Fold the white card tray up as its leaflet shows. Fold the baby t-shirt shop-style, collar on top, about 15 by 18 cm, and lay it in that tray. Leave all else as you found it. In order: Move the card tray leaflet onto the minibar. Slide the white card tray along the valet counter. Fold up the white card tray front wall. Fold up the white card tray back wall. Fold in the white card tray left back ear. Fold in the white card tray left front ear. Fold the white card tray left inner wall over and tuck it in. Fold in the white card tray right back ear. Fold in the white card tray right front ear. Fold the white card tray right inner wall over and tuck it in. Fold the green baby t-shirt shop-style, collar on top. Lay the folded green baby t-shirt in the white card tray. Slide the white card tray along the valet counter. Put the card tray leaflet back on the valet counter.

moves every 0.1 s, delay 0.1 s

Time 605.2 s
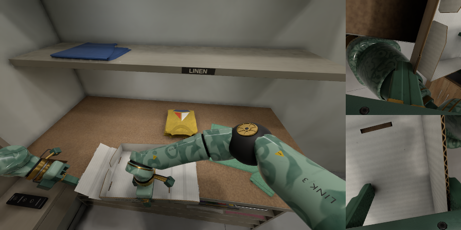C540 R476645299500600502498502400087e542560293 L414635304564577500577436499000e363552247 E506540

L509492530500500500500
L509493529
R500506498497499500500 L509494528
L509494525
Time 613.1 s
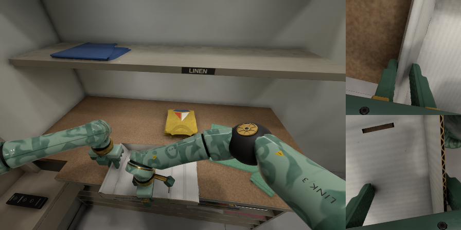C540 R476645299500600503499503400087e542560293 L436639321501600500600499494019e381568277 E506540

L499505500500500501507
hold
hold
L499506500499500500500
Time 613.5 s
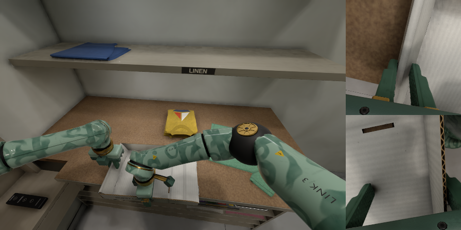C540 R476645299500600503499503400087e542560293 L436639321500600501600500494018e381568277 E506540

L499507500499500500507
L499507500
L498508500500500501506
L498509500
L498510500500499501505
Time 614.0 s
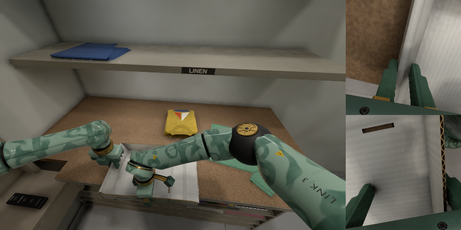C540 R476646299500600503499503400088e541560293 L436639321501600501600499494018e381568277 E506540

L497511500
L497512500499499501504
hold
L496513500
hold
L496514500
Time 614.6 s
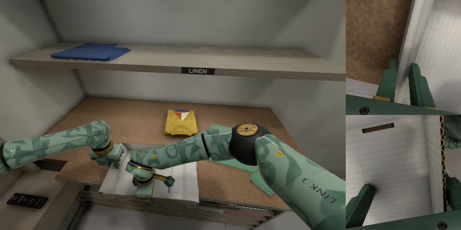C540 R475646300500600503499503400088e541560293 L436639321502600500600498494017e381568277 E506540

hold
hold
L496514500500500502490
hold
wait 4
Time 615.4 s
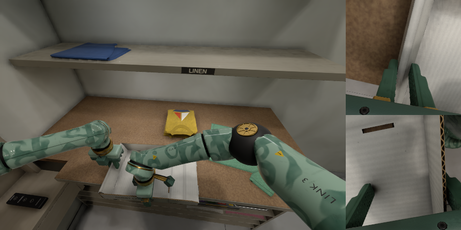C540 R475646300500600503499503400088e541560293 L436639321502600501600498494017e381568277 E506540

L496513500
L496512500499500501500
L496510500
L496508500499500500500
L497506500
L497505500499500500500
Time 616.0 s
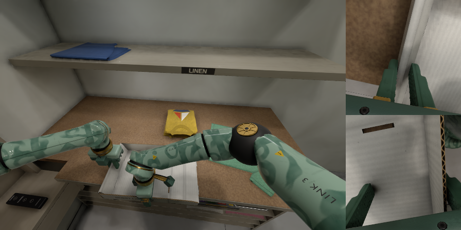C540 R475645299500600503499503400088e541560293 L436639321503600501600497494017e380568276 E506540

L497503500499500499500
L498501500
L498500500499500499500
L498499500
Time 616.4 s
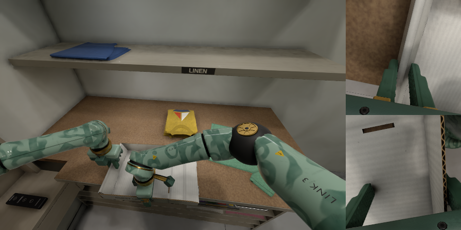C540 R476645299500600503499503400087e542560293 L436639321505600500600496494017e380568275 E506540

hold
hold
hold
L499500500500500501510
L499502500500500502505
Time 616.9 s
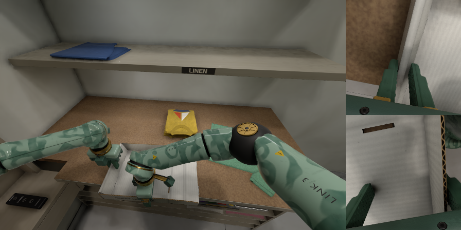C540 R476645299500600503499503400087e542560293 L436639321505600500600495494017e380567275 E506540

L500504500500500502496
L499506500500499502500
L499507500500499502500
L500508500499500502500
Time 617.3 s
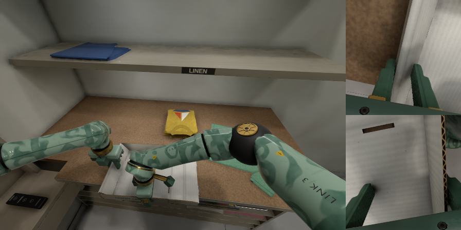C540 R476645299500600503499503400087e542560293 L436640321503600501600497495024e381568276 E506540

L500508500499500502503
L500507501
L499507501500500501500
L499507500
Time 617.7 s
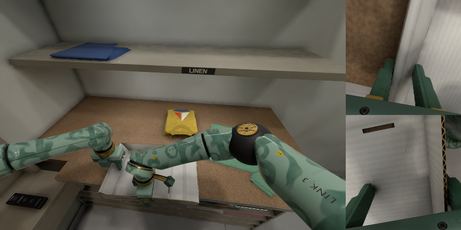C540 R476645299500600503499503400087e542560293 L437642321501600500600499494027e382570277 E506540

L499506500500500501500
L500505500
L500504500
L500504500
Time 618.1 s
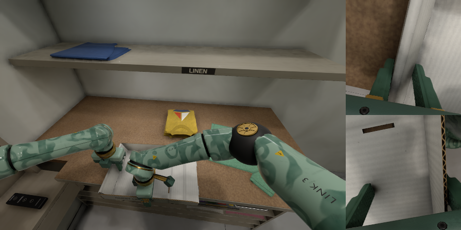C540 R476645299500600503499503400087e542560293 L437644321501600500600499494028e383570277 E506540

hold
hold
L499502500500500501500
hold
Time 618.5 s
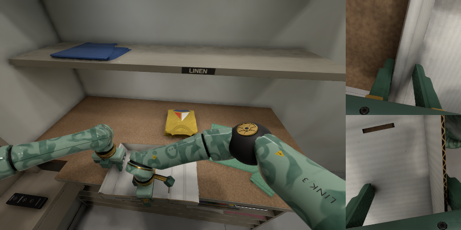C540 R476645299500600503499503400087e542560293 L437644321501600500600499494028e383570277 E506540

L500502500500500501497
L500502500500500500496
L500502500500500500509
L499502500500500501490
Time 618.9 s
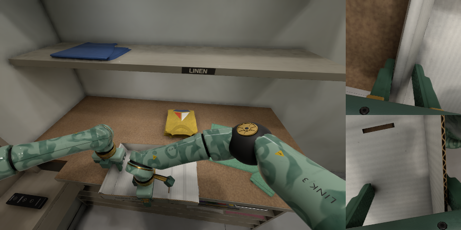C540 R476645299500600503499503400087e542560293 L437644321501600500600499494027e383570277 E506540

L499501500
hold
L499501500500500501490
L499500500500500501490
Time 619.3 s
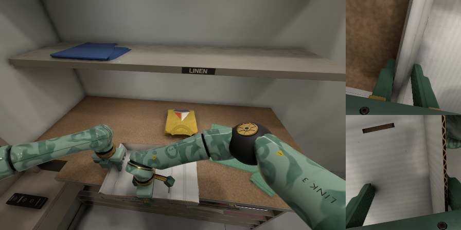C540 R476645299500600503499503400087e542560293 L437644321501600500600499494023e383570277 E506540

L499500500500500501490
L498500500
hold
hold
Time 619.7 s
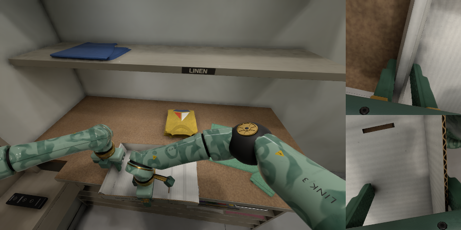C540 R476645299500600503499503400087e542560293 L437644321502600500600498494021e382570276 E506540

L499499500500500502490
hold
L499499500
hold
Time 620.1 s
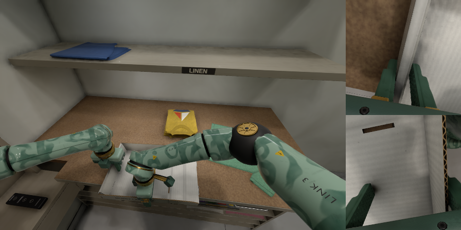C540 R476645299500600503499503400087e542560293 L436644321502600500600498494019e382570276 E506540

hold
hold
hold
hold
L499499500
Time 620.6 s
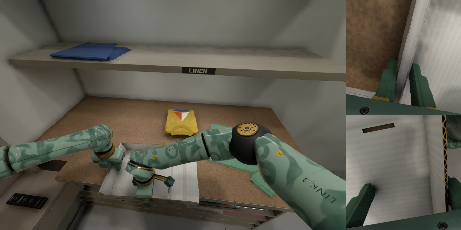C540 R476645299500600503499503400087e542560293 L436644321502600500600498494019e382570276 E506540

L499499500499500500500
hold
L499499500500500499500
L499499500500500499490
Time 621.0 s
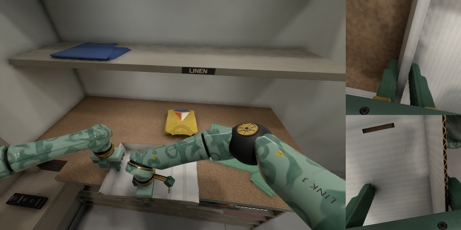C540 R476645299500600503499503400087e542560293 L436644321504600500600497494017e382570276 E506540

L500499500500500499500
L500499500499500498500
L500499500499500498493
L501499500500500498494
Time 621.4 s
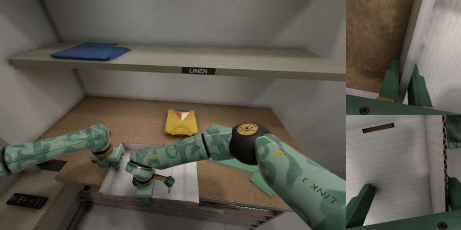C540 R476645299500600503499503400087e542560293 L435644321506600500600494494011e381570275 E506540

L501499500500500498494
L501499500500500498495
L501499500500500498495
hold
hold
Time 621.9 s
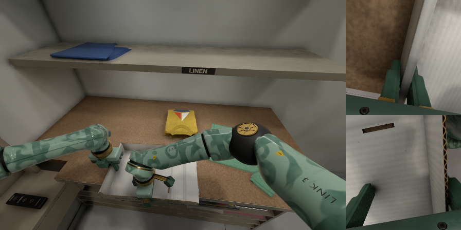C540 R476645299500600503499503400087e542560293 L435644321506600500600494494010e381570275 E506540

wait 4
L501499500500500499500
L501500500500500500500
L500500500500500501500
L500500500500500501500
L500500500500500502500
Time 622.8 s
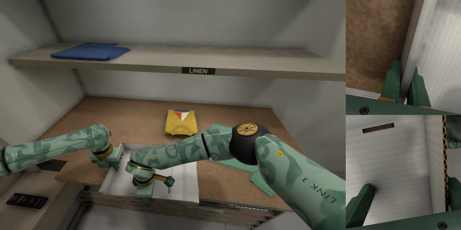C540 R476645299500600503499503400087e542560293 L435644321504600500600496494010e381570275 E506540

L500500500500500502500
L499500500500500502500
L499501500500500503500
L499501500500500503500
